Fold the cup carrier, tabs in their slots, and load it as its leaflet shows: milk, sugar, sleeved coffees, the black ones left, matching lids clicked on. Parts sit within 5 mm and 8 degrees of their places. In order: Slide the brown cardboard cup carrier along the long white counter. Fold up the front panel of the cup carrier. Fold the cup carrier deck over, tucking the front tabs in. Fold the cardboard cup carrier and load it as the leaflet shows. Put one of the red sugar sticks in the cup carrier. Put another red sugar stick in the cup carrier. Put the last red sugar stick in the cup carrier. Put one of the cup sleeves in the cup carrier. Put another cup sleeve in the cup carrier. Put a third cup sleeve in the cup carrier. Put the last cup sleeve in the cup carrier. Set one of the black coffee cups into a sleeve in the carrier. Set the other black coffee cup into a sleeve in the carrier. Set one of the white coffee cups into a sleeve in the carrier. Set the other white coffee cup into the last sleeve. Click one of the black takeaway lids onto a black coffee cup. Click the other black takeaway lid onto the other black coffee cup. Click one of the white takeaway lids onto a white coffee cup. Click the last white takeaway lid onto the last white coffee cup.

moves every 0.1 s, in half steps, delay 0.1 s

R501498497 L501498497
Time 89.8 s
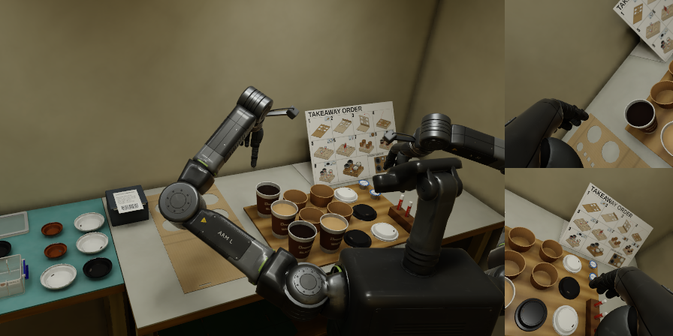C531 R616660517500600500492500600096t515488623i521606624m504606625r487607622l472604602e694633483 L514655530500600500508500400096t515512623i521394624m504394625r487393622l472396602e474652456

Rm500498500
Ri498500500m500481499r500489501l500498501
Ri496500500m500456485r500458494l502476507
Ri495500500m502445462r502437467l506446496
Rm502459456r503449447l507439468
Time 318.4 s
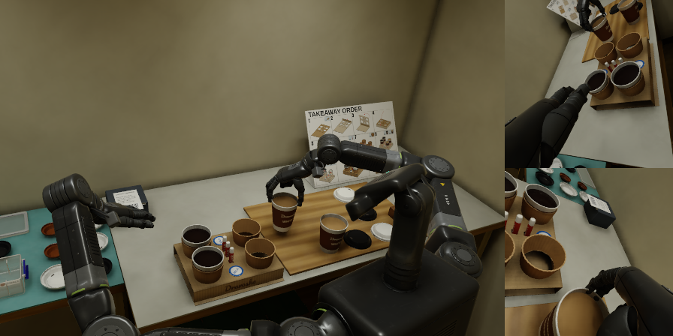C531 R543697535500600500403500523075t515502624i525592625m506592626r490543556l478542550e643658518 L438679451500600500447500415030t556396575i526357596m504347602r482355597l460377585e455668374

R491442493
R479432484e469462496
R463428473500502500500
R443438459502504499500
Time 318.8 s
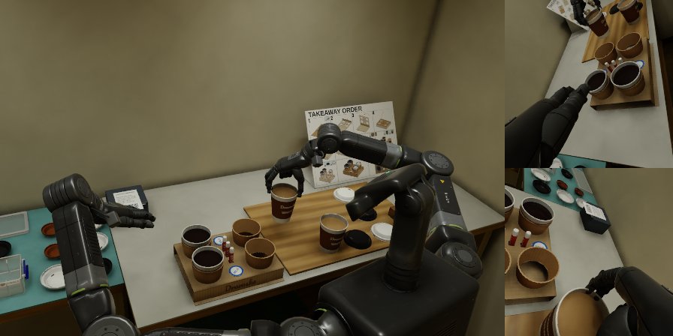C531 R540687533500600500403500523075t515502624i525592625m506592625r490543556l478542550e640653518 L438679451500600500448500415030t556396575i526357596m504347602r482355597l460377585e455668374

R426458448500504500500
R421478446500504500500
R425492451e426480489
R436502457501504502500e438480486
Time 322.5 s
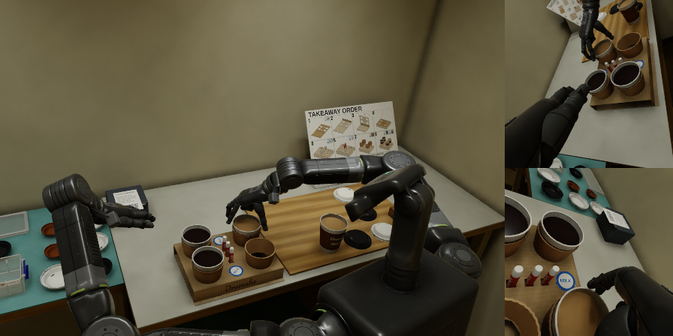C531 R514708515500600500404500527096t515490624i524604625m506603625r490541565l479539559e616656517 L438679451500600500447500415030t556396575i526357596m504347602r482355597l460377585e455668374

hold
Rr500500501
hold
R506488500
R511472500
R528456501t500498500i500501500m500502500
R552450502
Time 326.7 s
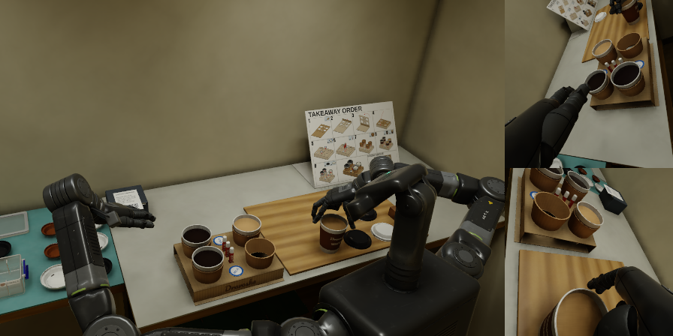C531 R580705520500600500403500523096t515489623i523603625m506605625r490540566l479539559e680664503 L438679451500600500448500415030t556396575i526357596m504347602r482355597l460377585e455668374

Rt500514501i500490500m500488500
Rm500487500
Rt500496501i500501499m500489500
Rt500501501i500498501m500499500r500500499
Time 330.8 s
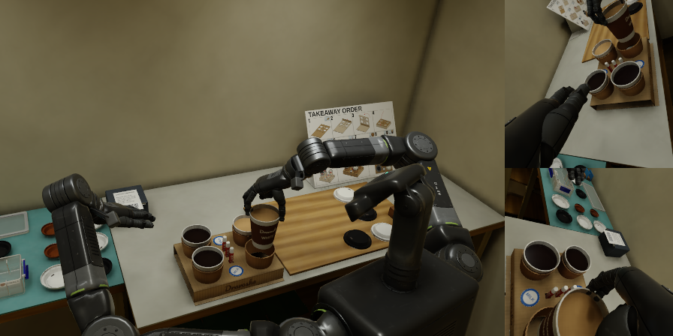C531 R524681493501600500404501527076t515501625i524592626m506591626r490543556l478542551e622638513 L438679451500600500447500415030t556396575i526357596m504347602r482355597l460377585e455668374

R502498499501500502500
hold
R504496499
R506500498
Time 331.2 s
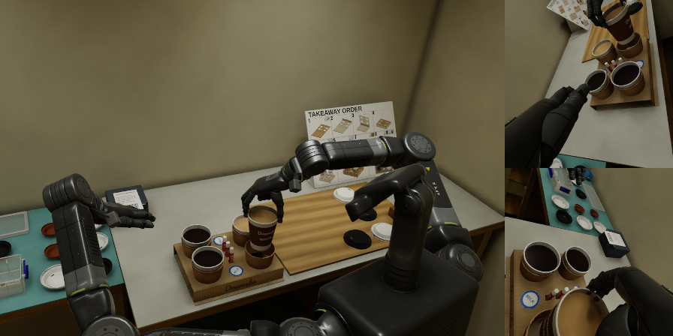C531 R523682493500600501404500527076t515501625i524592626m506591626r490543556l478542551e622639513 L438679451500600500447500415030t556396575i526357596m504347602r482355597l460377585e455668374

R508508497
R505522496
R505536496
R504546499
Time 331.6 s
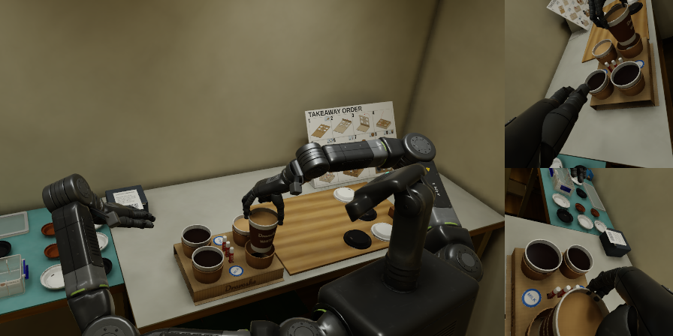C531 R524685493500600501404500528076t515501625i524592626m506591626r490543556l478542551e622640513 L438679451500600500448500415030t556396575i526357596m504347602r482355597l460377585e455668374

R504554501
R503558501
R502554499e494520506
R504548499
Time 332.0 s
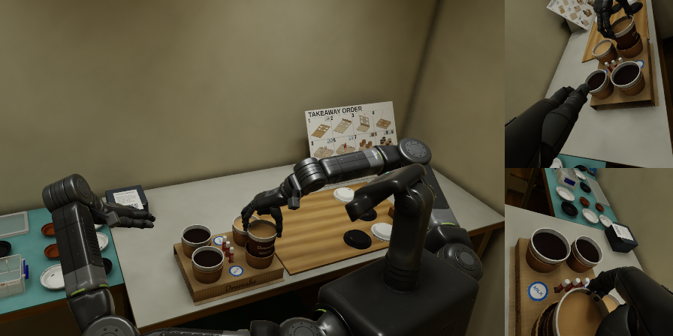C531 R524696493500600501404500527076t515501625i524592626m506591626r490543556l478542551e622645515 L438679451500600500448500415030t556396575i526357596m504347602r482355597l460377585e455668374

R503540497
R504532499
R502522499
R503516501t500508501i499496501m501496500
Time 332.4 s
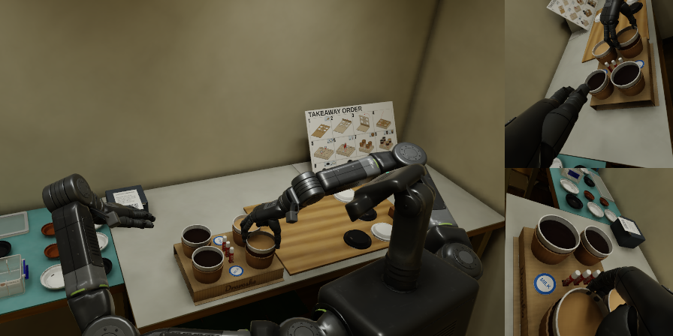C531 R524705492500600500404500527076t515501625i524592626m506591626r490543556l478542551e621649516 L438679451500600500448500415030t556396575i526357596m504347602r482355597l460377585e455668374

R504506499t499500500i500499500m500499500
Rt500499500i500501500m500501500
Rt500499500i500502500m500502500
Rt500499500i500502500m500502500
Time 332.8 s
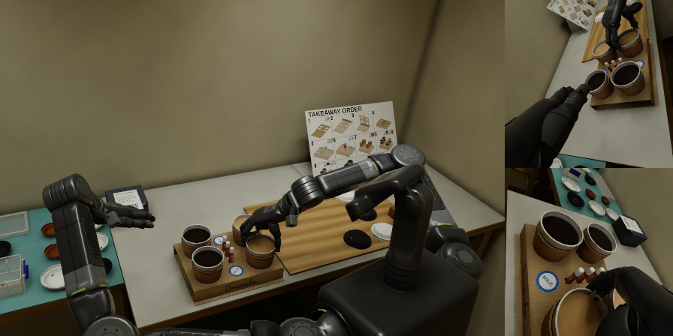C531 R524707492500600501404500527079t515499625i524593626m506592626r490543556l478542551e621650517 L438679451500600500448500415030t556396575i526357596m504347602r482355597l460377585e455668374

Rt500498500i500503500m500503500
Rt500492499i500506500m500510500r500499502l500498502
Ri500506500r500498506l501497503
Ri500504500l501498506
Rt500499500i500502500r500499503l500500504
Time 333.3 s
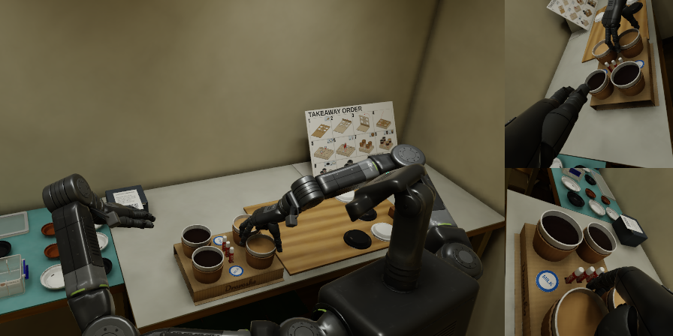C531 R524708493500600501404500527095t515491624i524601626m506601626r490541558l478540553e621650517 L438679451500600500448500415030t556396575i526357596m504347602r482355597l460377585e455668374

Rr500500502l500500503
Rr500500502l500500502
hold
Rr500500502l500500502
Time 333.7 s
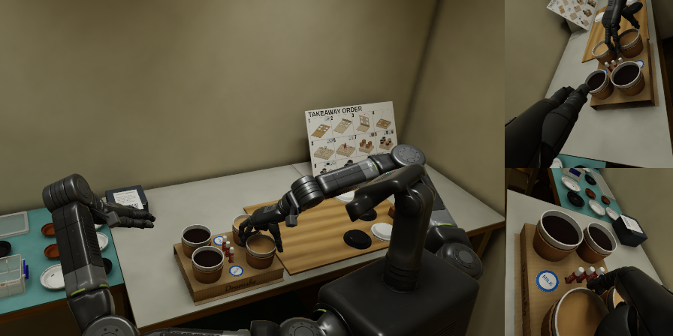C531 R524708493500600501404500527096t515491624i524601626m506603626r490541563l478539558e621650517 L438679451500600500447500415030t556396575i526357596m504347602r482355597l460377585e455668374

Rr500500502
R503494501r500500502
R507480502
R517466507t500504501i500500499m500498500l501500500
R542462517t500506501i500498500m500496500
R566466529i500499499e573492501
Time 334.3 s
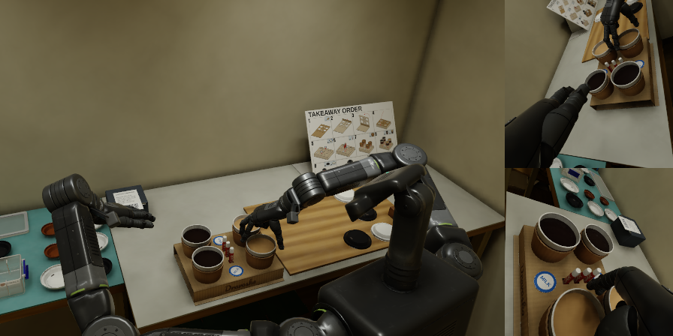C531 R525704493500600501404500528096t515491624i524601626m506603626r490540566l478539559e622649516 L438679451500600500448500415030t556396575i526357596m504347602r482355597l460377585e455668374

R586480539498498501500i500501499m500496500e598502501
R599494545i500503498e609514497
R604506547500498500500i500504498e614526491
R604512547t500502500i500507498m500499500e615532484
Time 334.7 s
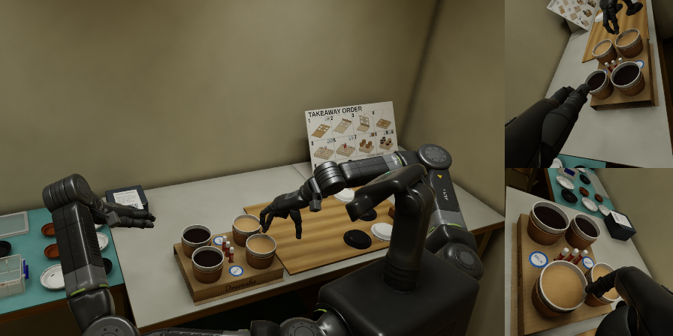C531 R541700501499600500404499527085t515497625i523595627m506598626r490541566l479539559e641649516 L438679451500600500448500415030t556396575i526357596m504347602r482355597l460377585e455668374

R604516547499498498500t500516502i500501500m500492500r500500498l500500498e608536476
R604516547499498498500t500499499i501504498m500500499r500500501l500500501e607536468
R605516549m500502500r500500501l500500501e603540461
R605514549500498500500i500503498l500500501e598538454
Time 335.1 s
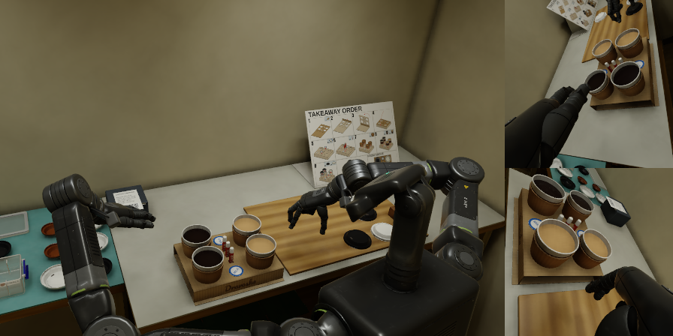C531 R562704510500600500403500526075t515505626i523596627m506593625r490540565l479539559e664657512 L438679451500600500448500415030t556396575i526357596m504347602r482355597l460377585e455668374

R604516547i500503498e590536450
R602516548t500499500i500504498e580532445
R602518548499498498500
R600518547i501505498
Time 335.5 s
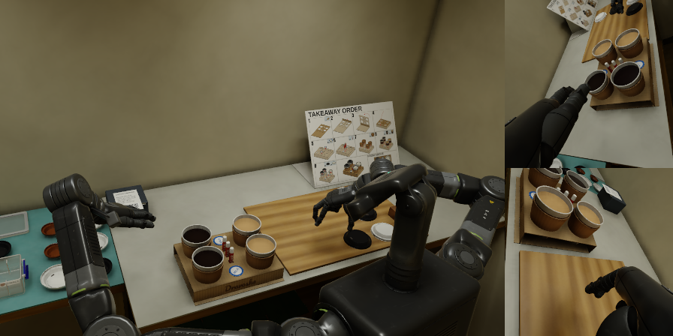C531 R582707520499600500403499525085t515496624i523595627m506598626r490540566l479539560e683664501 L438679451500600500448500415030t556396575i526357596m504347602r482355597l460377585e455668374

R592522541i501505498
R579522535502498499500i501505498
R556526526i500505498
R533524516
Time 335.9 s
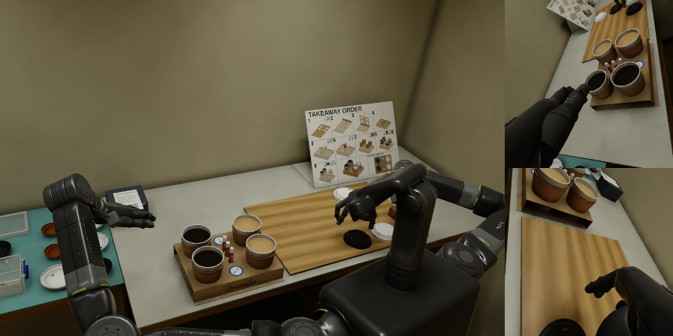C531 R601712529500600500403500524085t515496624i524596627m506598626r490540566l479539560e694670491 L438679451500600500448500415030t556396575i526357596m504347602r482355597l460377585e455668374

R515516507i500504498
Ri501504498
R501498497i501504498
R501498497i501504498
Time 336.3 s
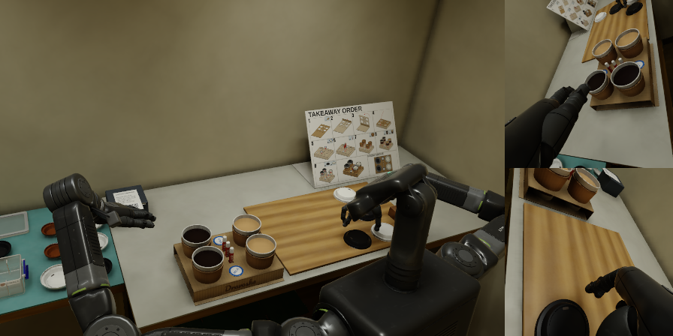C531 R605715532500600500403500523085t515496624i524596627m506598626r490540566l479539560e696671489 L438679451500600500448500415030t556396575i526357596m504347602r482355597l460377585e455668374

Ri500504498
R500510500i500504498
R502528499i500504498
R504540499i500504498
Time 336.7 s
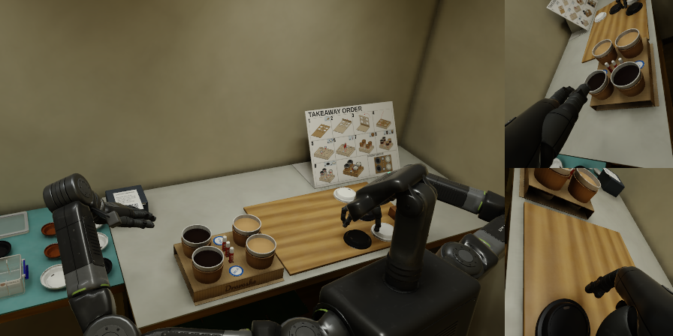C531 R606717532500600500403500523085t515496624i524596627m506598626r490540566l479539560e696671488 L438679451500600500448500415030t556396575i526357596m504347602r482355597l460377585e455668374

R504540499i500505498
R502534499
R500522500i501505498
R499512498i501504498
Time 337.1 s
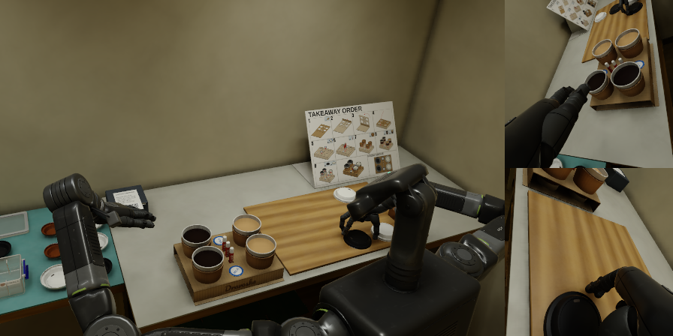C531 R606724532500600500403500523085t515496624i523596627m506598626r490540566l479539560e696672488 L438679451500600500448500415030t556396575i526357596m504347602r482355597l460377585e455668374

Ri501504498
Ri500504498
R502498499i500504498
Rt500506500i500503498m500495500
Rt500512500i500497498m500489500
Rt500512500i500497498m500489500
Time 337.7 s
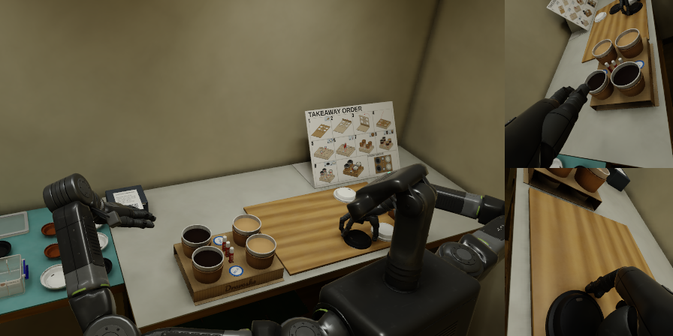C531 R606726532500600500403500523084t515497624i523596627m506597626r490540566l479539560e696672488 L438679451500600500448500415030t556396575i526357596m504347602r482355597l460377585e455668374

Rt500512500i500497498m500488500
Rt500510500i500494499m501489500
Rt500499500i500489500m501500500
Ri500488500
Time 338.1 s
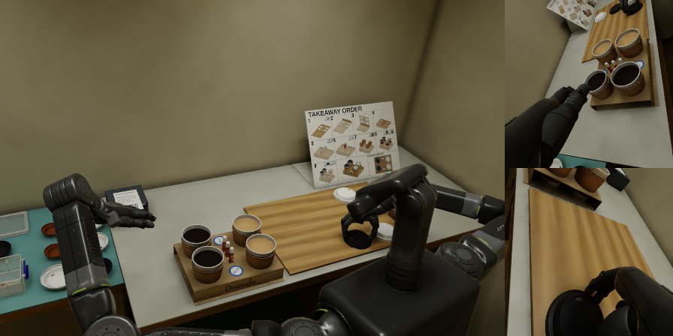C531 R606726532500600500403500523065t515508624i523591625m506586626r490540566l479539560e696672488 L438679451500600500448500415030t556396575i526357596m504347602r482355597l460377585e455668374

Rt500501500i500501500m500498499
Rt500506500m500497499r500500498l500500498
Rr500500497
Ri500501500l501500497
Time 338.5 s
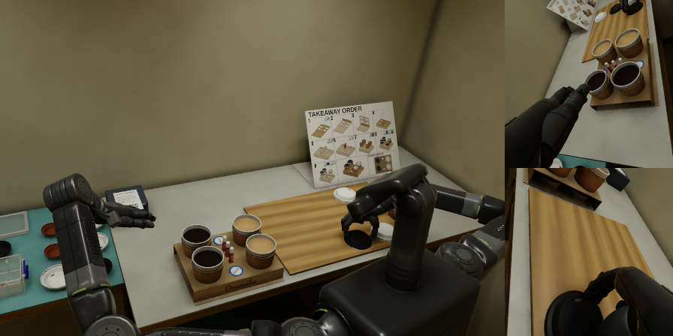C531 R606726532500600500403500523064t515507624i523586626m507585625r490540566l479539559e696672488 L438679451500600500448500415030t556396575i526357596m504347602r482355597l460377585e455668374

Ri500499500r500500497
Rl500501498
R500496500
R500490500
R500482500
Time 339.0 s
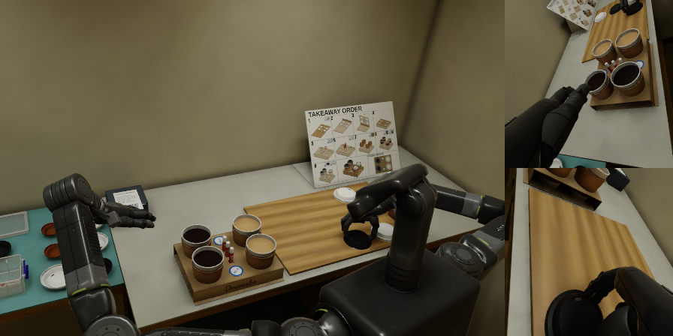C531 R606725532500600500403500523063t515508624i523587625m507586625r490540562l479540556e696672488 L438679451500600500448500415030t556396575i526357596m504347602r482355597l460377585e455668374

R501472497
R501462497
R501466497
R499480498
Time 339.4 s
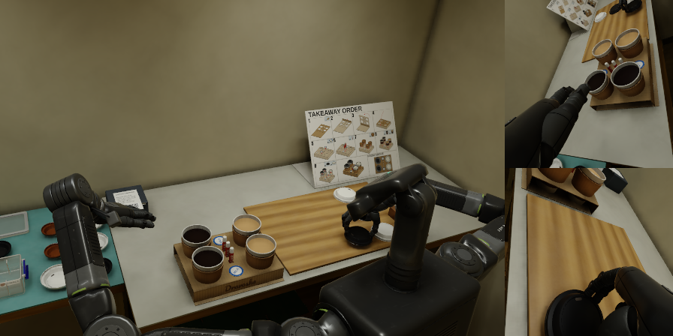C531 R606720532500600501403500523063t515508624i523587625m507586625r490540562l478540556e696671488 L438679451500600500448500415030t556396575i526357596m504347602r482355597l460377585e455668374

R500494500
hold
hold
R497480497
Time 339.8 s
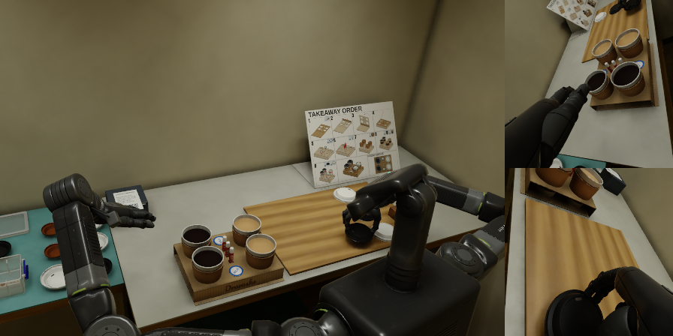C531 R606718532500600500403500523063t515508624i523587625m507586625r490540562l478540556e696671488 L438679451500600500448500415030t556396575i526357596m504347602r482355597l460377585e455668374

R487462494
R464448490
R443448484
R419452481e453470551 Le500502500
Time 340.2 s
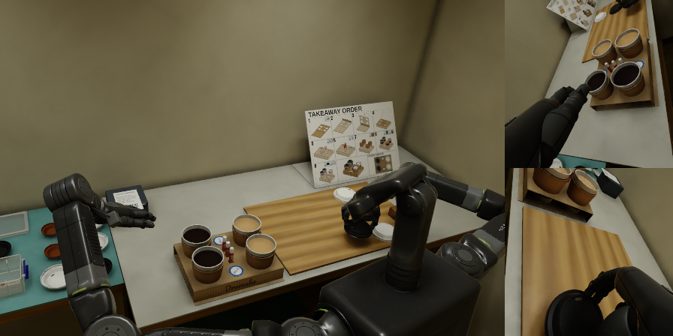C531 R603712531500600500403500523063t515508624i523587625m507586625r490540562l478540556e694670490 L439679451500600500448500415030t556396575i526357596m504347602r482355597l460377585e455668374

R402460476500502500500e439464560
R394468472e428462560
R392476471e419464559
R394478472e413460553
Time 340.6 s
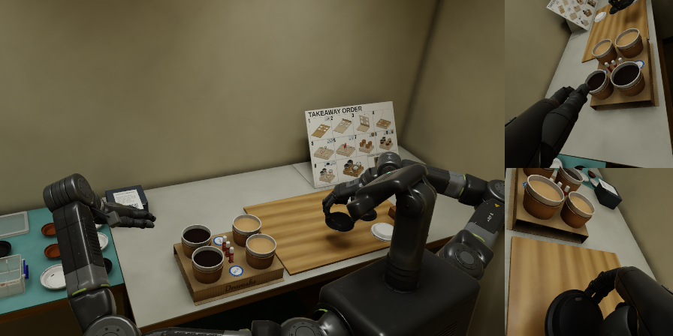C531 R584704526500600500403500524063t515508624i523587625m507586625r490540562l478540556e682664502 L438679451500600500448500415030t556396575i526357596m504347602r482355597l460377585e455668374

R394478472
R392478471501502502500
R392480471
R394480472
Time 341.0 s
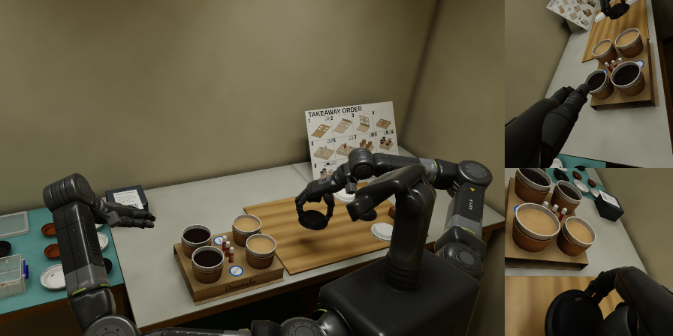C531 R562700521501600500403500524063t515508624i523587625m507586625r490540562l478540556e663656512 L438679451500600500447500415030t556396575i526357596m504347602r482355597l460377585e455668374

R394478472e392466520
R394478472501502502500e393464511
R396478472
R396482472
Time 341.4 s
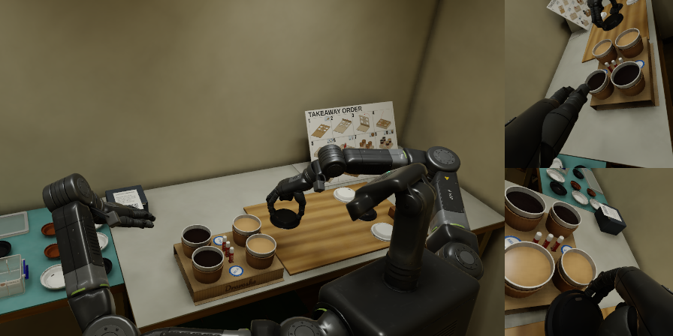C531 R539696515500600500403500525063t515508624i523587625m507586625r490540562l478540556e641649516 L438679451500600500448500415030t556396575i526357596m504347602r482355597l460377585e455668374

R394478472
R394480472e390486484
R394478472501502502500e389486476
R395478474e391490469
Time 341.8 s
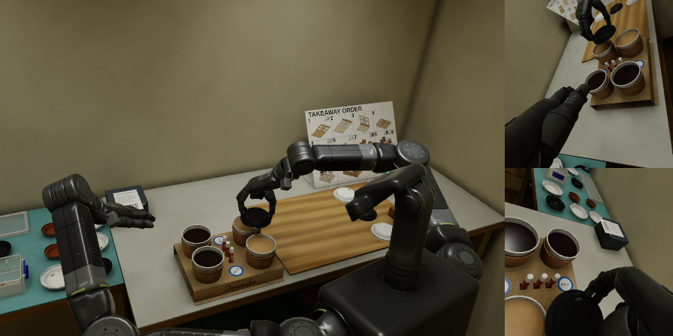C531 R517693509501600500403501526063t515508624i523587625m507586625r490540562l478540556e619646515 L438679451500600500448500415030t556396575i526357596m504347602r482355597l460377585e455668374

R394478472501502502500e390492461
R396484472e392498454
R397490474e392506448
R405502477
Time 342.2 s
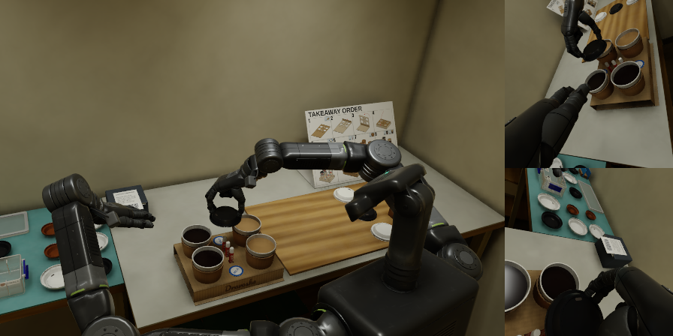C531 R495689504501600500404501527063t515508624i523587625m507586625r490540562l478540556e597644507 L438679451500600500447500415030t556396575i526357596m504347602r482355597l460377585e455668374

R420514480501502502500
R448526487e443542472
R475530494
R494522500
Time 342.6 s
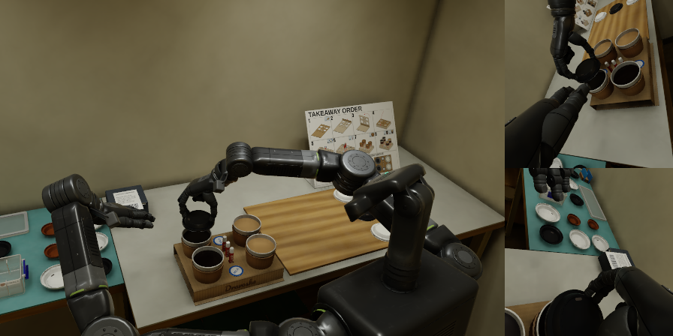C531 R478691499501600500404501527063t515508624i523587625m507586625r490540562l478540556e580649498 L438679451500600500448500415030t556396575i526357596m504347602r482355597l460377585e455668374

hold
hold
hold
hold
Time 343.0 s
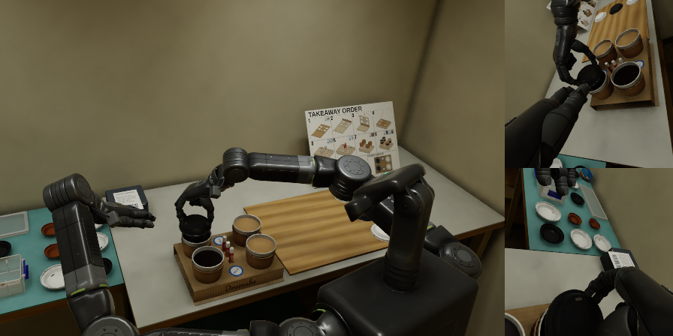C531 R477695499500600500404500528063t515508624i523587625m507586625r490540562l478540556e579652498 L438679451500600500447500415030t556396575i526357596m504347602r482355597l460377585e455668374

hold
hold
R504496501
hold
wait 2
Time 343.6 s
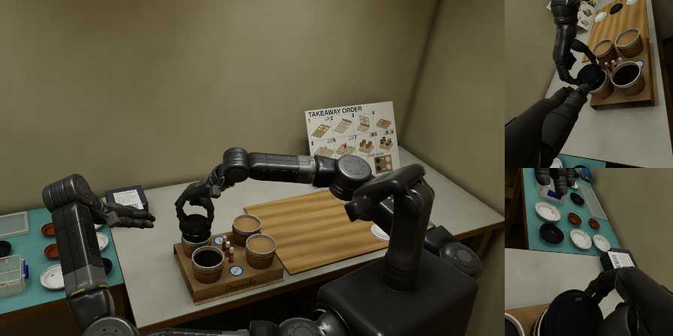C531 R477694500500600500404500528063t515508624i523587625m507586625r490540562l478540556e579652498 L438679451500600500448500415030t556396575i526357596m504347602r482355597l460377585e455668374

R508510499
R510522498
R510528498
R506524498
R504520499
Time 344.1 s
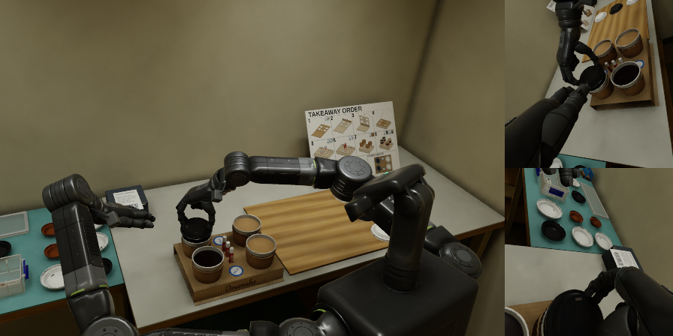C531 R478698500500600500404500528063t515508624i523587625m507586625r490540562l478540556e580653500 L438679451500600500448500415030t556396575i526357596m504347602r482355597l460377585e455668374

R502514499
R502512499e496522501
R504514499e497526503
R504518499m500497500
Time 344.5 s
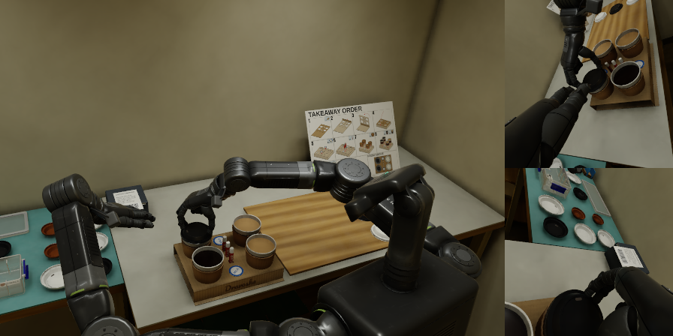C531 R478702499500600500404500528063t515508624i523587625m507585625r490540562l478540556e580656500 L438679451500600500447500415030t556396575i526357596m504347602r482355597l460377585e455668374

R504524499
R502528499
R502536499
hold
